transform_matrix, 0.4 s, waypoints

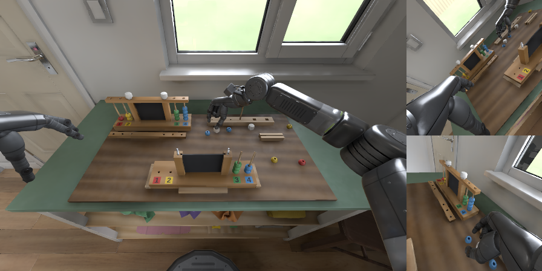R 602 -39 98, -21 30 -93, 83 56 0, 19, tips 15 23 125, 15 71 126, 7 43 74, -10 40 66, -22 39 59. L 356 334 222, 0 0 -100, -97 26 0, 96, tips 15 12 123, 21 -106 124, 4 -106 125, -13 -107 122, -28 -104 102. Base. Head 0 37. Camera 160 2 487, 69 0 -72, 0 -100 0
right matrix: -0.517 0.831 -0.205 0.602 0.774 0.557 0.302 -0.039 0.365 -0.003 -0.931 0.098; gripper: 0.019; thumb: 0.015 0.023 0.125; index: 0.015 0.071 0.126; middle: 0.007 0.043 0.074; ring: -0.010 0.040 0.066; little: -0.022 0.039 0.059
left matrix: -0.256 -0.967 -0.001 0.356 -0.967 0.256 0.002 0.334 -0.002 0.002 -1.000 0.222; gripper: 0.096; thumb: 0.015 0.012 0.123; index: 0.021 -0.106 0.124; middle: 0.004 -0.106 0.125; ring: -0.013 -0.107 0.122; little: -0.028 -0.104 0.102
base: 0.000 0.000 0.000
head: -0.001 0.647

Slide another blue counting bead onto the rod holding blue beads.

right matrix: -0.473 0.863 -0.179 0.621 0.806 0.506 0.307 -0.021 0.355 0.000 -0.935 0.058; thumb: 0.015 0.022 0.125; ring: -0.010 0.040 0.065
left matrix: -0.256 -0.967 -0.001 0.356 -0.967 0.256 0.002 0.334 -0.001 0.001 -1.000 0.223
